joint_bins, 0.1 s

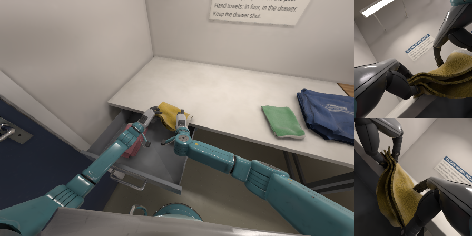R joints 45 7 -76 82 -31 -68 85, 561 25 814, 53 1 -84, 84 2 53, 96, tips 11 -29 115, 22 104 125, 4 105 125. L joints 17 24 -26 86 -8 9 33, 587 146 851, 74 -37 -57, -50 26 -82, 5, tips 14 -35 124, 22 -54 127, 2 -55 127. Torso joints 299. Base. Head 5 50. Camera 147 7 1350, 64 6 -77, 9 -100 0

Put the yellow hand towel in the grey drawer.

130 129 129 127 131 132 126 255 128 128 128 128 128 128 128 128 128 128 128 128 128 128 128 128 1 128 128 128 128 128 128 128 128 128 128 128 128 128 128 128
